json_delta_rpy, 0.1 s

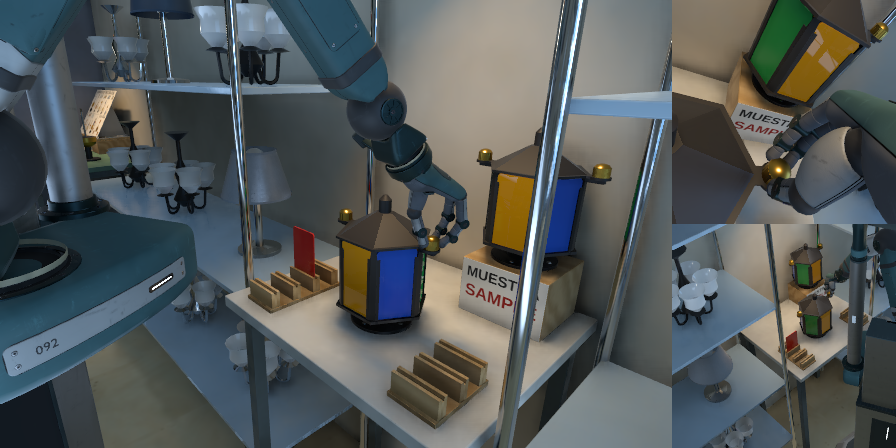R 401 421 188, -10 14 -99, 81 58 0, 14, tips 8 33 123, 24 59 125, 5 63 124. Base. Camera 502 -223 427, -36 88 -32, 93 38 0

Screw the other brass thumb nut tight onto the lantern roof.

{"arm": {"position": {"x": -0.4, "y": -1.0, "z": -0.5}, "rotation": {"roll": 2.8, "pitch": 2.0, "yaw": -4.5}, "grip": 0.01, "thumb": {"thumb_x": 1.8, "thumb_y": 0.6, "thumb_z": 0.2}, "index": {"index_x": 0.0, "index_y": -1.5, "index_z": -0.4}}}
